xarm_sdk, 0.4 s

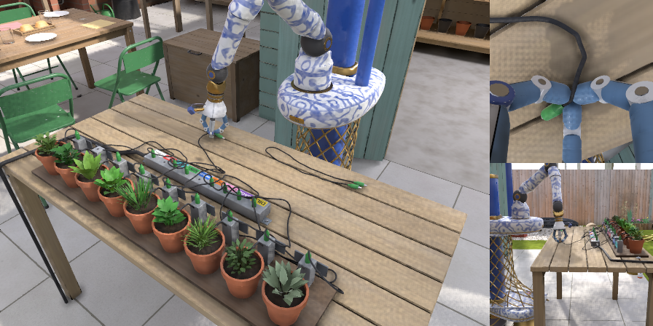R 391 -229 13, 7 -10 -99, -84 -54 0, 4, tips 0 -10 133, 8 5 134, -10 7 133. Base. Camera 1261 596 736, -64 -50 -58, -60 80 -1
arm.set_servo_cartesian([391.0, -228.7, 13.2, -179.7, -7.3, -57.1])
arm.set_gripper_position(26)
arm.move_thumb(0.0, -9.7, 133.2)
arm.move_index(7.6, 4.6, 133.6)
arm.move_middle(-9.9, 6.6, 132.9)
base.move(0.0, 0.0, 0.0)

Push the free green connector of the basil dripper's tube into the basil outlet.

arm.set_servo_cartesian([391.1, -229.7, 17.0, -179.7, -7.3, -57.1])
arm.set_gripper_position(0)
arm.move_thumb(0.0, -2.7, 129.3)
arm.move_index(1.0, 0.5, 128.2)
arm.move_middle(-1.7, 1.4, 127.2)
base.move(0.1, 0.0, 0.0)
